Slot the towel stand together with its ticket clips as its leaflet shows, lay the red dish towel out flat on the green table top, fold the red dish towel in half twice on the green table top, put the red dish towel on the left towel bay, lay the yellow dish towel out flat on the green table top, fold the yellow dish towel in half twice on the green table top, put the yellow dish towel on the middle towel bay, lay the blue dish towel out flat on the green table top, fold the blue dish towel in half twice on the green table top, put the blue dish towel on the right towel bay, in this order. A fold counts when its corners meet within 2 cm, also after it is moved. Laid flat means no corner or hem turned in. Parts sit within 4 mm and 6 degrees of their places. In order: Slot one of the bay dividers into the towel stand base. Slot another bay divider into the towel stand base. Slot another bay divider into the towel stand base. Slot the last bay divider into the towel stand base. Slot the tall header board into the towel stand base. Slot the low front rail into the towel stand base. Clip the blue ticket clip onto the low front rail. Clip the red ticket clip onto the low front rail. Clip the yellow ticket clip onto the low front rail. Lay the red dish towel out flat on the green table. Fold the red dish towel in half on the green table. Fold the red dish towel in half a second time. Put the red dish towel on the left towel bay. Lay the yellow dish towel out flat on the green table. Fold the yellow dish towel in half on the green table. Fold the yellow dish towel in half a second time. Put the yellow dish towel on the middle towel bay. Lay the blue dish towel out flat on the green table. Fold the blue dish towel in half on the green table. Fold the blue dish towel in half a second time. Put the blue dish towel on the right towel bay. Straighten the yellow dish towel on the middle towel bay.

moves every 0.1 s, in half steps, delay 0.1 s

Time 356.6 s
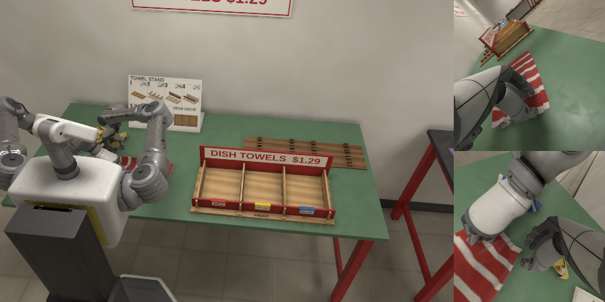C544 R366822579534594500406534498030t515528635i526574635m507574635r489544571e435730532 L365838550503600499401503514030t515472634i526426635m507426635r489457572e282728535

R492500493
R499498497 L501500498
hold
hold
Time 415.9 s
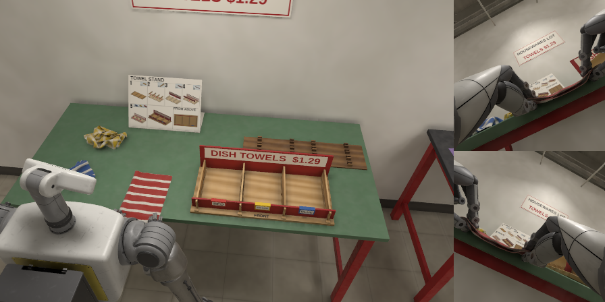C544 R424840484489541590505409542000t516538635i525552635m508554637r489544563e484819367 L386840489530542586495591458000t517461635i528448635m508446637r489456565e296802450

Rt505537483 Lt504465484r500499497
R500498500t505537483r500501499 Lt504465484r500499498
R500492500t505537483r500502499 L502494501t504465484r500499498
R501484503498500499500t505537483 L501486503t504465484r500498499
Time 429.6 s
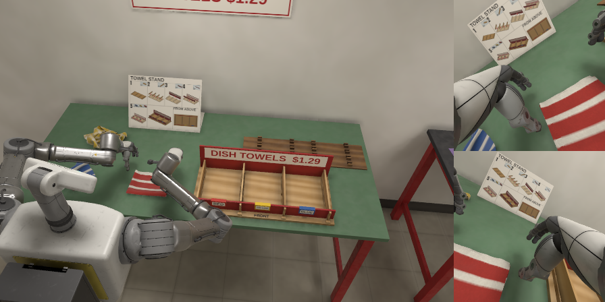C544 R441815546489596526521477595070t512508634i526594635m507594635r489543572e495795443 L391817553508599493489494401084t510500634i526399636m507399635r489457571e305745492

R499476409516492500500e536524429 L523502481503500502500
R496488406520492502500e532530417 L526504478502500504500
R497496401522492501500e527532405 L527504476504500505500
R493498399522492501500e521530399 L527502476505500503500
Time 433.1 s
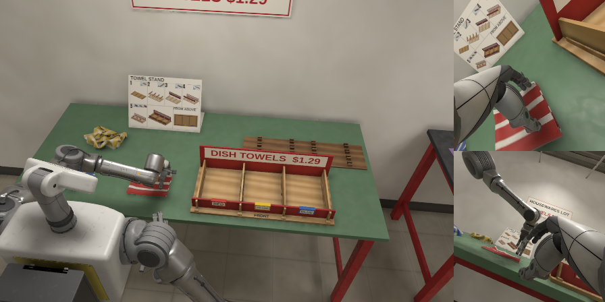C544 R432826466475547585505413549070t512508634i526594635m507594635r489543572e507804357 L431832536491599493489492401084t510500634i526399636m507399635r489457571e348757494

L499512502500500500500
L502508501
L503506502
R498498499 L502504504
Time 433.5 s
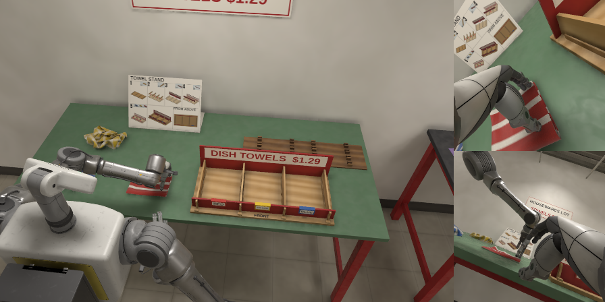C544 R431826466475547585505413549070t512508634i526594635m507594635r489543572e507804357 L432835537490599492489491401084t510500634i526399636m507399635r489457571e350758493

L501502503
L501500503
hold
L500500500
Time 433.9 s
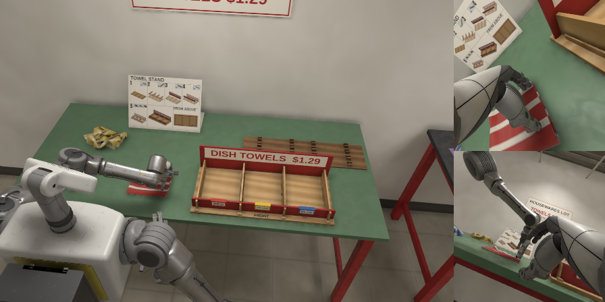C544 R431826466475547585505413549070t512508634i526594635m507594635r489543572e507804357 L432836538490599493489492401084t510500634i526399636m507399635r489457571e351759492

hold
hold
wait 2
L497502498
L497504498
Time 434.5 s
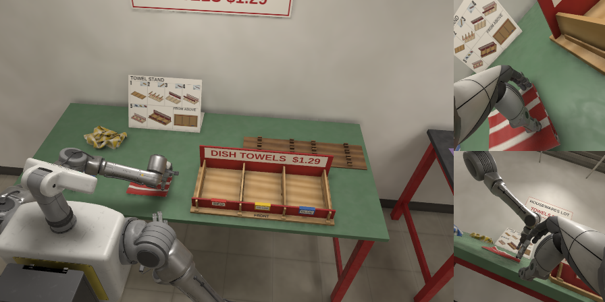C544 R431826466475547585505413549070t512508634i526594635m507594635r489543572e507804357 L433836538490599493489492401084t510500634i526399636m507399635r489457571e351759492

L498504496
L498504496
hold
L497504498
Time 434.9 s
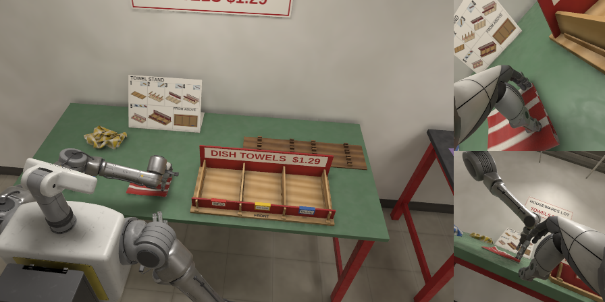C544 R431826466475547585505413549070t512508634i526594635m507594635r489543572e507804357 L433837538490599493489492401085t510500634i526399636m507398635r489457571e351760492

hold
L497504498
Lt500495500i500502500m500503500r500500499
Lt500491501i500504501m500505500r500500497
L497506498t500490501i500505501m500506500
Lt499503499i500499500m500499500r500500501
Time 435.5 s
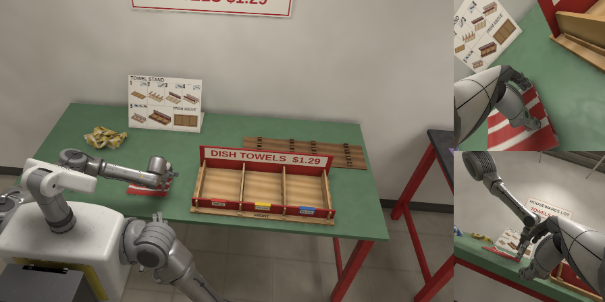C544 R431826466475547585505413549070t512508634i526594635m507594635r489543572e507804358 L433837538490599494489493401078t511494635i526400636m507400635r489457569e351760492

L498504496t499507499
Lm500496500
hold
hold
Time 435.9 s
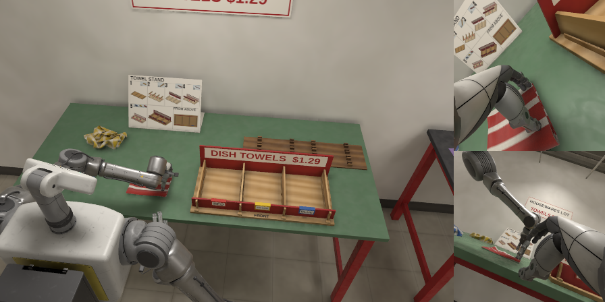C544 R431826466475547585505413549070t512508634i526594635m507594635r489543572e507804358 L433837538490599494489493401084t510499634i525399636m507399635r489457571e351760492

hold
L497500498m500498501
L497494498
L492486498499500497500
L484480496503500495500
L471484490507500492500
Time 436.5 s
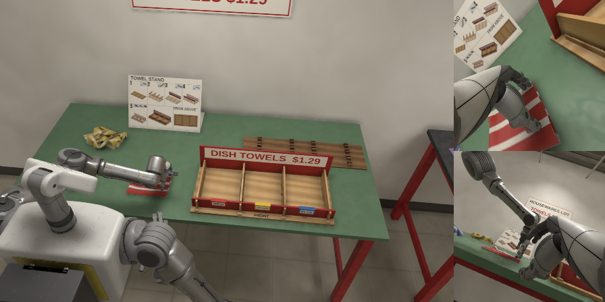C544 R431826466475547585505413549070t512508634i526594635m507594635r489543572e507804358 L432836538492599494489493401085t510499634i526398636m507397636r489457571e350760492

L462490485509500489500m500501499
L466496487509500489500
L475498491507500492500
L487500495503500495500
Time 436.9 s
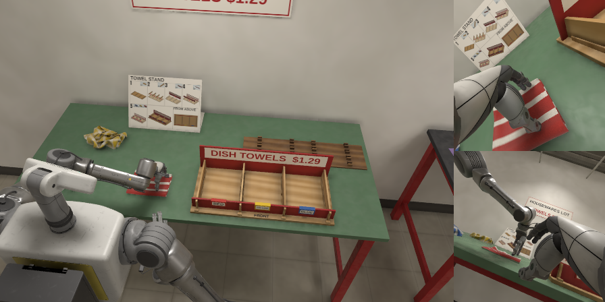C544 R431826466475547585505413549070t512508634i526594635m507594635r489543572e507804357 L426834536499600501489500401085t510499634i526398636m507398635r489457571e339761493

L495500497
hold
hold
L483494502498498499500
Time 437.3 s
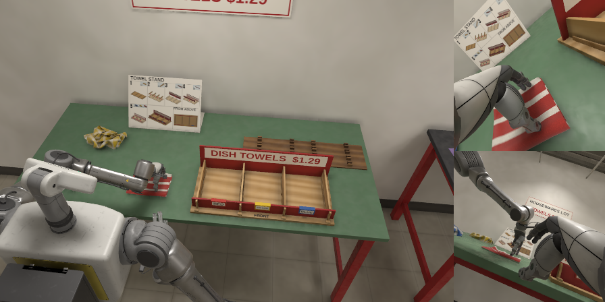C544 R431826466475547585505413549070t512508634i526594635m507594635r489543572e507804357 L425834535500600501489501401085t510499634i526398636m507398635r489457571e336762492

L464488507496498500500e471484506
L443484511494500499500e449476508
L424482516492500498500e433476505
L414488518491500499500e424478500
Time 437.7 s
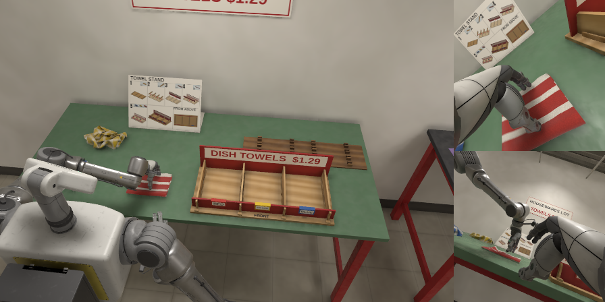C544 R431826466475547585505413549070t512508634i526594635m507594635r489543572e507804358 L418832537501600499489499401085t510499634i526398636m507398635r489457571e330759493

L414494518491500499500e426480497
L419498516492500498500e432484494
L429502515494500499500
L453508510
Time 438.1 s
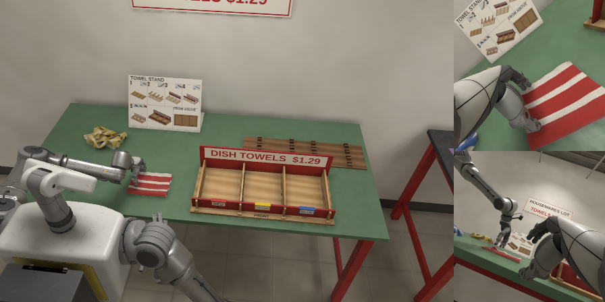C544 R431826466475547585505413549070t512508634i526594635m507594635r489543572e507804357 L398831540502600492489493401085t510499634i526398636m507398635r489457571e314755492

L476514505
L491516504
L495516501500500500500
L496512500
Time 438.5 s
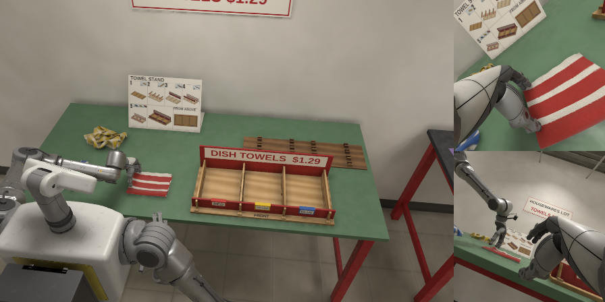C544 R431826466475547585505413549070t512508634i526594635m507594635r489543572e507804357 L394834542502600491489491401085t510499634i526398636m507398635r489457571e309756491

L498508499
hold
L498500499
hold
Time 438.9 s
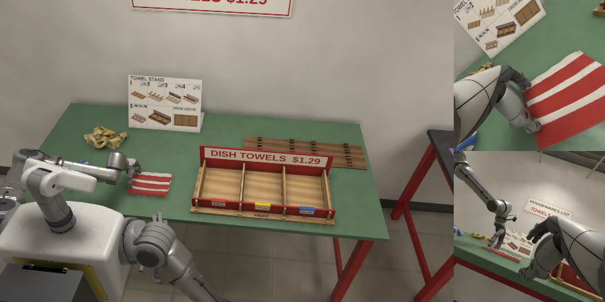C544 R431826466475547585505413549070t512508634i526594635m507594635r489543572e507804357 L393836542502600491489491401085t510499634i526398636m507398635r489457571e309757491

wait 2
L499500497
L499504497
L499506497
L499506497
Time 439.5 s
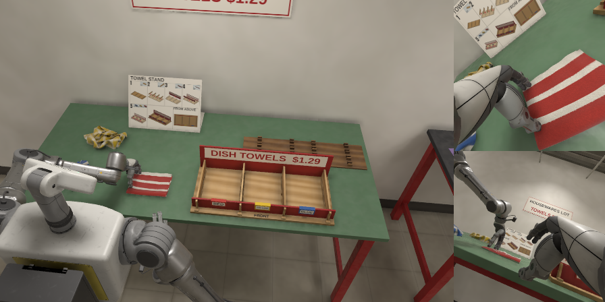C544 R431826466475547585505413549070t512508634i526594635m507594635r489543572e507804357 L393837542502600491489491401085t510499634i526398636m507398635r489457571e309757490

L499506497
Lm500501501
Li500501500
L499506497
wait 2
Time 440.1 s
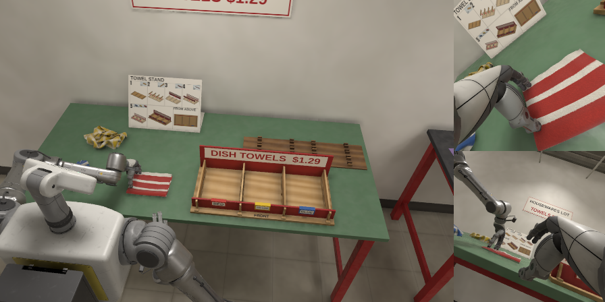C544 R431826466475547585505413549070t512508634i526594635m507594635r489543572e507804358 L393837542502600492489493401084t510499634i525399636m507399635r489457571e309758490

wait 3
Lm500499501
Li500499500
L498508496
hold
L498506496
hold
Li501500500
hold
hold
Lm500499501
hold
hold
L499502497i500499499
L499494497
L502484497
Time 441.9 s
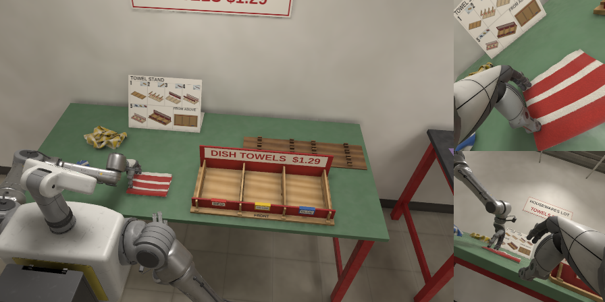C544 R431826466475547585505413549070t512508634i526594635m507594635r489543572e507804358 L393837542502600493489493401084t510499634i526399635m507399635r489457571e309758490

L509476496
L531476490500500500500i500501501
L557482482504500500500m500501499
L577490477506502501500e561506510
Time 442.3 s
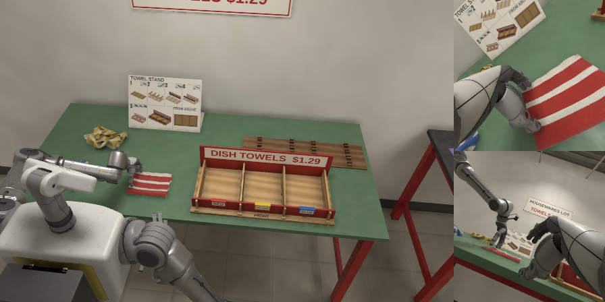C544 R431826466475547585505413549070t512508634i526594635m507594635r489543572e507804357 L396834541502600492489492401085t510499634i526398635m507398636r489457571e311757491

L587494476508502502500e576510509
L587500476508500502500e580514505
L584508474509500501500e580524497
L566508480e565518496
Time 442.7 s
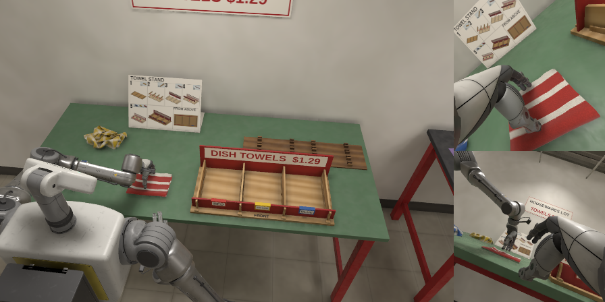C544 R431826466475547585505413549070t512508634i526594635m507594635r489543572e507804357 L414833537501600496489497401084t510499634i526399636m507399635r489457571e326759493

L545506486504500500500
L522502494
hold
L497498498
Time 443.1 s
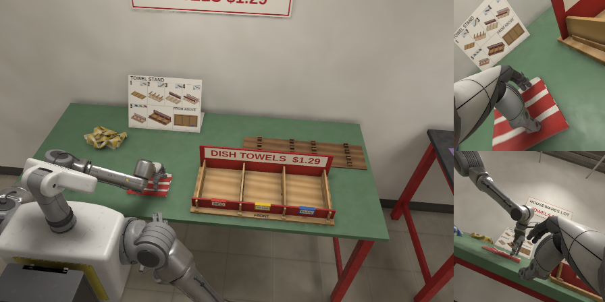C544 R431826466475547585505413549070t512508634i526594635m507594635r489543572e507804357 L425834535500600500489500401084t510499634i526399636m507399635r489457571e336762492

L497498498
Li499499500m500499500
hold
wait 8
L498502499
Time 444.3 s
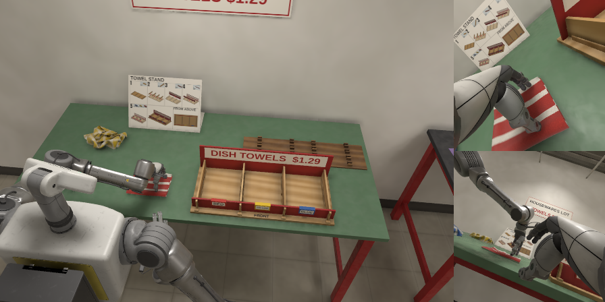C544 R431826466475547585505413549070t512508634i526594635m507594635r489543572e507804357 L425834535500600500489500401085t510499634i525398636m507398635r489457571e336762492

L498506499503500499500
L498508499
L497510498503500499500
L497510498
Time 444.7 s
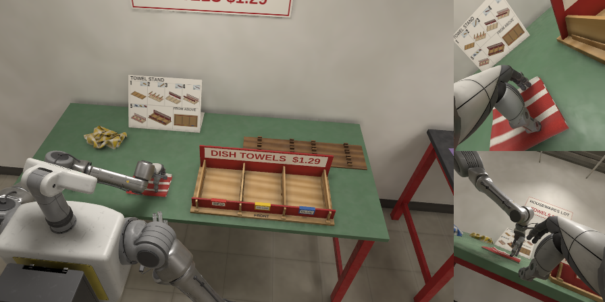C544 R431826466475547585505413549070t512508634i526594635m507594635r489543572e507804357 L425836535501600501489501401085t510499634i525398636m507398635r489457571e336763492

L498508499502500501500
L498504499
hold
hold
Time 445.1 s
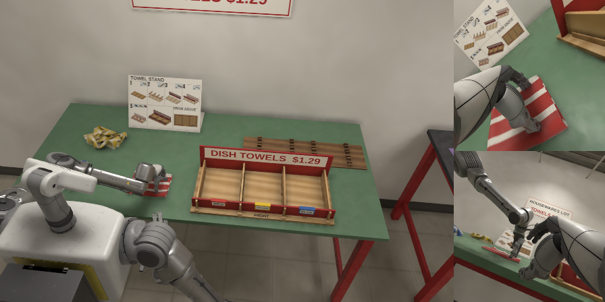C544 R431826466475547585505413549070t512508634i526594635m507594635r489543572e507804357 L425838535500600502489502401085t510499634i525398636m507398635r489457571e337764491

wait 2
L498500499
hold
L498500499
L498500499
hold
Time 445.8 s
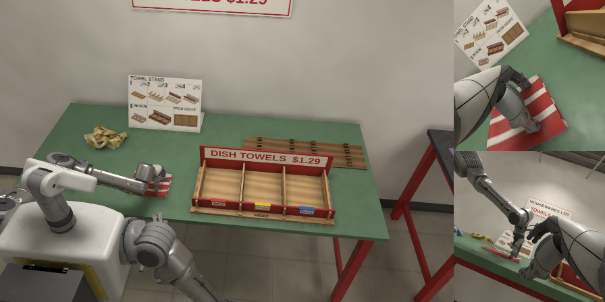C544 R431826466475547585505413549070t512508634i526594635m507594635r489543572e507804357 L425838535500600502489502401085t510499634i525398636m507398635r489457571e337765491

hold
L498500499
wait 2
L498498496
L499500495501504498500
L500502488501508498500
L502500480500514500500
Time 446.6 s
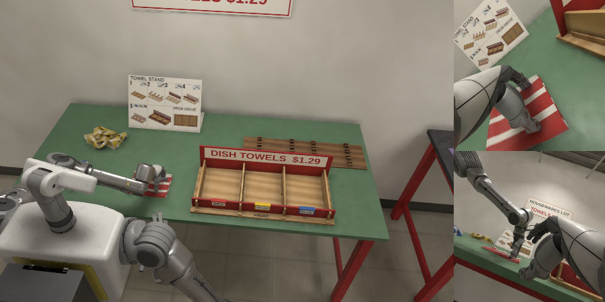C544 R431826466475547585505413549070t512508634i526594635m507594635r489543572e507804358 L425838535500600503488503401085t510500634i525398636m507398635r489457571e337765491

L502502473500522500500
L502502469500528500500t500501500
L502502464500530500500
L500502463501530498500
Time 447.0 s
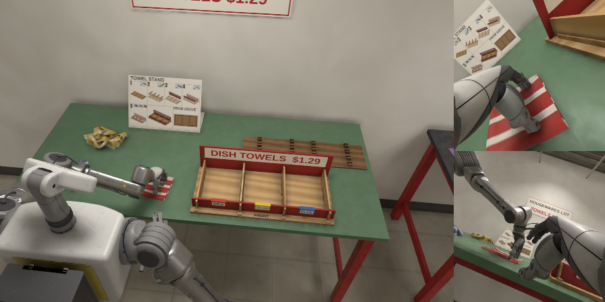C544 R431826466475547585505413549070t512508634i526594635m507594635r489543572e507804358 L426838530500600503473503404085t510499634i525398636m507398635r489457571e333764491

L498504464501530498500
L496504463500530500500
L493504464500532500500
L492504466498532499500
